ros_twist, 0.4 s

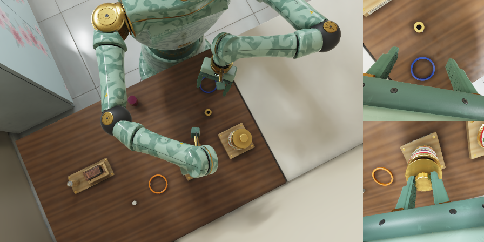R 630 -145 947, 1 -2 -100, 4 100 -2, 26. L 410 6 908, 28 -24 -93, -64 -77 0, 86. Base. Camera 612 -190 1924, -13 5 -99, 36 93 0

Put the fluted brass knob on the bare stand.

right_twist: {linear: {x: 0.000, y: -0.001, z: 0.000}, angular: {x: 0.00, y: 0.01, z: -0.02}}
right_gripper: {position: 0.040}
left_twist: {linear: {x: 0.000, y: 0.000, z: 0.000}, angular: {x: 0.00, y: 0.00, z: 0.00}}
left_gripper: {position: 0.086}
cmd_vel: {linear: {x: 0.000, y: 0.000}, angular: {z: 0.000}}
